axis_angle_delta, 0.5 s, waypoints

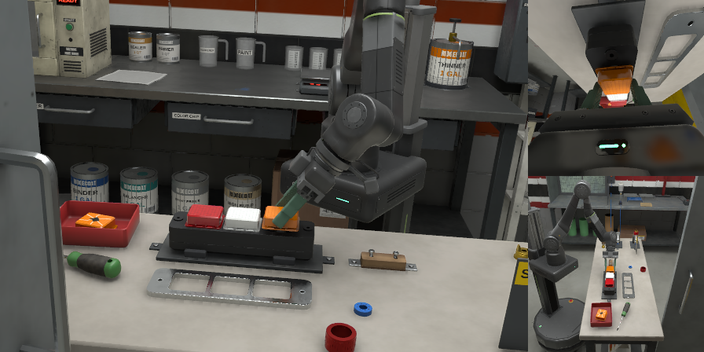R 491 114 91, 32 -48 -82, 83 55 0, 51. Base. Camera 1318 695 546, -75 -56 -36, -62 79 5

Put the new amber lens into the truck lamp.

position: -0.1 0.0 -0.9; rotation: 0.51 0.25 0.82 0.1; gripper: 4.7
base: 0.0 0.0 0.0
